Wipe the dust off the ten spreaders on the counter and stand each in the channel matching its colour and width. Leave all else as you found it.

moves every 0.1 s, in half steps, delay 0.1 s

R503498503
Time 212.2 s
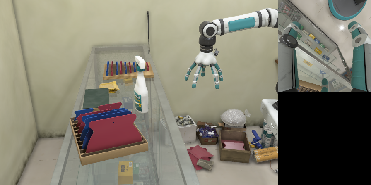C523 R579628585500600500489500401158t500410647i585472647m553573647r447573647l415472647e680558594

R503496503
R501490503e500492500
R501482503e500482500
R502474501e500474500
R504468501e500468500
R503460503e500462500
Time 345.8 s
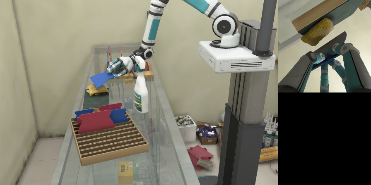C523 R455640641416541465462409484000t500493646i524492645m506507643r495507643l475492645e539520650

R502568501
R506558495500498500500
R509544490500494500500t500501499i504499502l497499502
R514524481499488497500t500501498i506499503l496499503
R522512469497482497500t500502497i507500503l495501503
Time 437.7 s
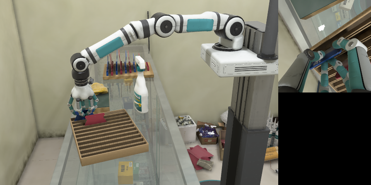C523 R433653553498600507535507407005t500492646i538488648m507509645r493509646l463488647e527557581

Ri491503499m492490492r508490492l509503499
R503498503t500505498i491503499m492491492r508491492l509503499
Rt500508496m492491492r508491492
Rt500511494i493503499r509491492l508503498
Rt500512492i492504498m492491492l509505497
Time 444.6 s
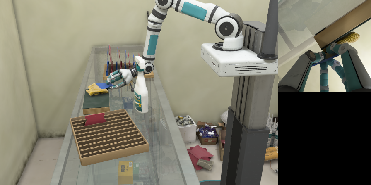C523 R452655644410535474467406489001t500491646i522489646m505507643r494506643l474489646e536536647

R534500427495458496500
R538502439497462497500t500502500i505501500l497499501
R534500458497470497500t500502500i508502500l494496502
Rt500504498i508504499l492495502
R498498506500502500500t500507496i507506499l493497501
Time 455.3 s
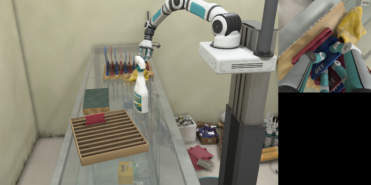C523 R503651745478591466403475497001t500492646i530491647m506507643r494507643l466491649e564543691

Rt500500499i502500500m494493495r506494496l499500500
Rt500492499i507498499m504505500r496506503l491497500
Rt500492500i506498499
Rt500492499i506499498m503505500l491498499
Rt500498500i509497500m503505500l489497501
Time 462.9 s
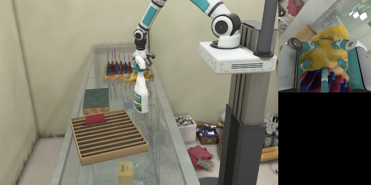C523 R499656710499598517400500497068t500458647i540487646m525534647r476534646l460487646e551515661

R503528499
R503514499
hold
hold
hold
Rt500503500i497501500m498497500r502497500l502501500
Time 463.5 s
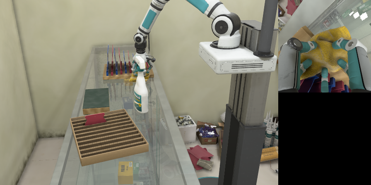C523 R499660710499598517400500497068t500458646i540487646m525534647r476534646l460487646e550517662

Rt500507500i494502500m496495500r504495500l506502500
Rt500509500i491503500m494492500r505492500l509503500
Rt500511500i490504500m493491500r506491500l510503500
Rt500511500i489504500m492490500r507491500l511504500
Rt500511500i489504500m492490499r507490500l511504500
Rt500511500i489504500m492489499r507490500l511504500
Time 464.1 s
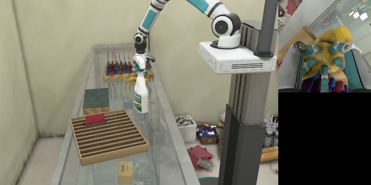C523 R499660710499598517400500497041t500473647i527491647m518524648r483523647l473491646e550517662

Rt500505498i493502497m494493496r504494497l506502497
Rt500514493i480506489m485481488r512484489l519506490
Rt500522487i469510479m479473479r518476480l528509481
Rt500521488i470511479m479473478r518476480l527509482
hold
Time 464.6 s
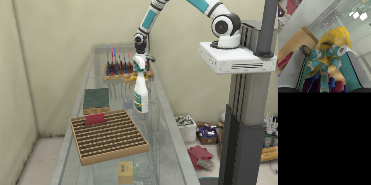C523 R499660709499599517400500497018t500485644i516493644m512515645r490513643l485496643e550517662

Ri473510481m481476480r516479482
Rt500516489i474510481r515479483l523507484
Rt500516490i475509482m482477481r515480484l522507485
Rt500515491i476509483m483478482r514481485l521506486
Ri476509484m483479483
Ri477509485r514482486l520506487
Rt500514491m484480484r513482486l519506487
Ri478509485r513483486
Rt500513492m484481485r513483487l518506488
Ri479508486
Rr512484487
Rm485481485
R504488501r512484488l518505489
R503466497t500513493
R502446488497500501500m485481486
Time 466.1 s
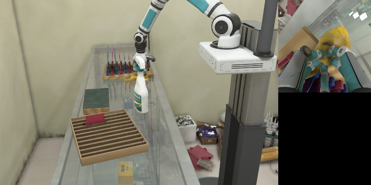C523 R499657709499598517400500497018t500484644i516493645m512515645r490513644l485495643e551515661

R499434477494500500500i480508487
R495430463488500498500l517505489
R490430451482500498500t500512493m486482487r512485489l517505490
R491438449479500500500i481508488m486483487r511486489l516505490
R492452460482500498500t500511494i482507489r511486490l515505491
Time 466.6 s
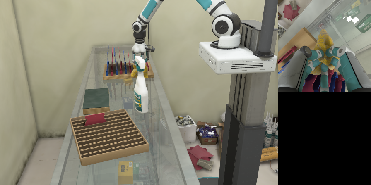C523 R497640699499600506400499497018t500484644i516493645m512515646r490513644l485495643e557505654

R495470475488500498500m487484488
R499486489r510487491l514505492
Rt500510494i483507489l514504492
Ri483507490m488485489
Rt500510495i484507490r510488492l513504493
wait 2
R504498501m488485490r509488492
Rt500509495i485506491m489486490r509489492l512504493
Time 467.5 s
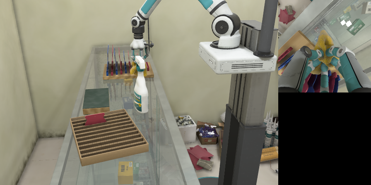C523 R496636696500600501400500497018t500484645i517493646m512515646r490513645l485495644e558503653

Rm489487491r509489493l511504494
Rt500508496i486506492r508490493
Rm490487491
Rr508490494l510503495
Ri487506493m490488492
Rt500507496r507491494
R493498487498500499500i488506493m491488492l509503495
R478498470m491489492r507492494
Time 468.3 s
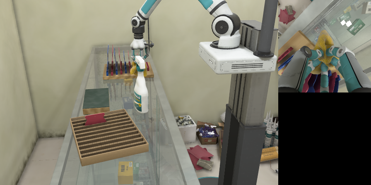C523 R496636696500600500400500497019t500484645i517493646m512515647r490513645l485495644e557503653

R457496451498498499500t500507497m491489493r507492495l508503496
R442496431499496497500i489505494
R433496420499494497500
R430494415498494499500t500506497
R430494415498494499500i490505495m492490494r506493496l507502497
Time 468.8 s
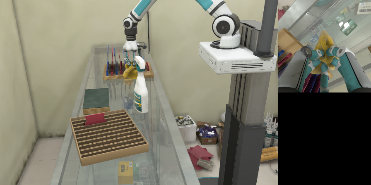C523 R482635680502600499400502494019t500484646i517493646m512515647r489513645l484495644e550507645

R430494415498496499500t500505497m493491494r506494496
R430494415498496499500i491504495r505494496l506502497
R433496414500496500500t500505498i492504496m493492495r505495497l506502498
R433496414499494502500t500504498m494492495l505502498
R433494414499494502500
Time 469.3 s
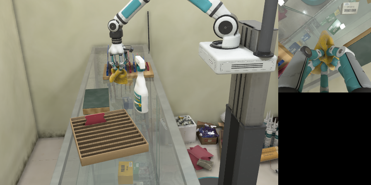C523 R463635657503600499401503490020t500483646i517493647m512516647r489513646l484495645e540513635

R433496414499496502500m494492496
R435496412499496502500t500504498i493504496m495493496r505496497l504502498
R435498412501496503500
R437502415501494504500t500503499i494503497r504497498
R451518430m495494496l503501499
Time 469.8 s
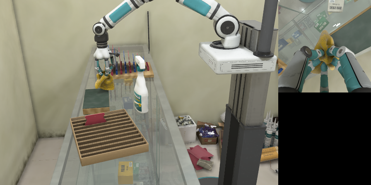C523 R445634634502600500401502485020t500483646i517493647m512516647r489513646l484495645e532523624

R470538457499498504500
R486554483m496494497
R497560497t500502499i495503498r504498499l503501499
R504558501i496502498m497495497r503498499l502501499
R504548501
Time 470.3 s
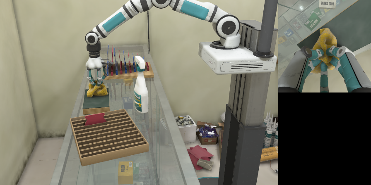C523 R439647625501600500401501484021t500483646i518493647m512517648r488513646l483494646e527534622

R502530501t500502499i497502498m497496498r503499499l501501500
Rt500501499l501500500
hold
R503500503i497502499r503499499
Rt500500499i499501499m498497498r502501499l499500500
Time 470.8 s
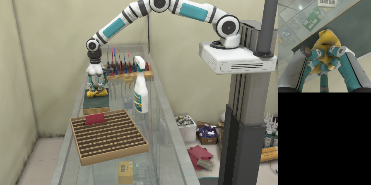C523 R439652625500600500401500484022t500482646i518493647m512517648r488514647l483494646e526536622

Rt500491499i506499500m504505500r498506500l494498500
hold
Rt500489500i506499500m504505500r498506500l494498500
Rt500486501i506499499m504505499r497505499l494498499
Rt500485501i506499499m504505499r497505499l494498499
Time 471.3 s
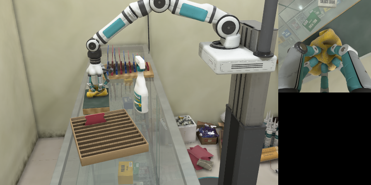C523 R439652625500600500401500484041t500468646i523492646m516522647r485520646l476492646e526536622

Rt500484501i507498500m504505499r496505499l493498500
Rt500488500i509497501m504506500r495507500l491497501
Rt500493500i509497502m505507500r495508501l491497501
Ri510497501m505507500r494508501l491497501
Ri510497501m506508500r494508501l491497500
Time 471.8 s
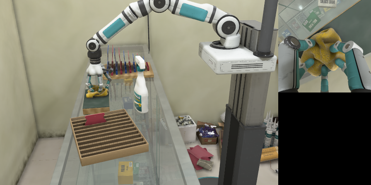C523 R439652625500600500401500484067t500451646i533489646m522531646r478530646l464488646e526536622

Ri510497501m506508500r494508500l491497500
Ri510497501m505507500r495507500l492498500
Ri508497500
Ri505498500
hold
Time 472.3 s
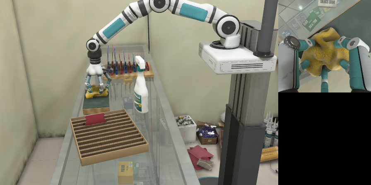C523 R439652625500600500401500484081t500451646i545485646m529539646r472539646l454485646e526536622

hold
hold
R496476505
R491454508
R486430510
R484418510
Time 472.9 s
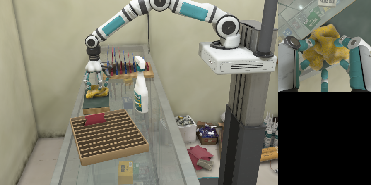C523 R437644626500600500401500484082t500451646i546485646m529540646r471539646l453485646e527533622

R482412511
R484416512
R487434508
R492454506
R499478504
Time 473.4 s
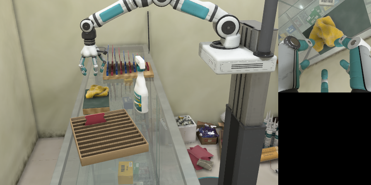C523 R432626628500600500401500484082t500451646i546485646m529540646r471539646l453485646e529529623

R501492503502500501500
hold
hold
Rt500511500i497501500m495493500r505493500l504501500
Rt500508504m497495502r503495502
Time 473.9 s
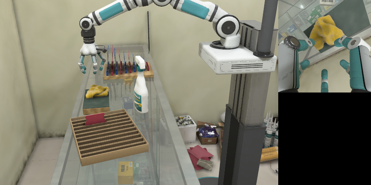C523 R432625629500600500401500484078t500454647i546485646m528539646r472538646l454485646e529529623

Rt500508503i497501500m497495502r504495502
Rt500508503m496495502r504495502
Rt500511501m496495502
Rt500513499m496495501r504495501
Rt500515497m496495501r504495501
